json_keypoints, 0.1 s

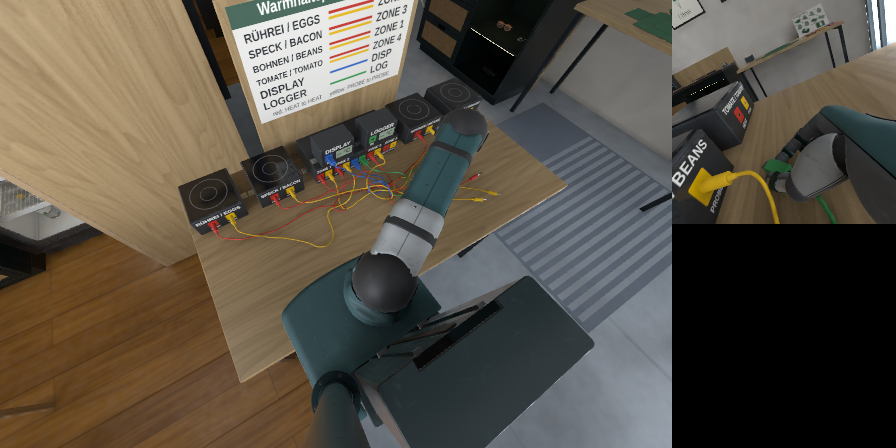R 440 -633 812, 84 -32 -44, -39 -92 -7, 5, tips 15 33 124, 15 61 125, 7 45 63. Base. Head -31 62. Camera -5 140 1579, 40 -24 -88, -51 -86 0
{"arm": {"points": [339.3, -594.5, 864.9, 444.7, -622.0, 813.1, 435.0, -644.7, 811.3], "thumb": [14.8, 33.2, 124.0], "index": [15.4, 61.3, 125.0], "middle": [6.8, 44.7, 63.0]}, "base": [0.0, 0.0, 0.000], "head": [-0.538, 1.082]}

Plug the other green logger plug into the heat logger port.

{"arm": {"points": [329.9, -594.0, 869.8, 433.1, -624.5, 815.8, 425.2, -642.8, 814.8], "thumb": [16.5, 46.8, 119.5], "index": [17.5, 48.3, 120.5], "middle": [6.8, 44.8, 63.1]}, "head": [-0.536, 1.082]}
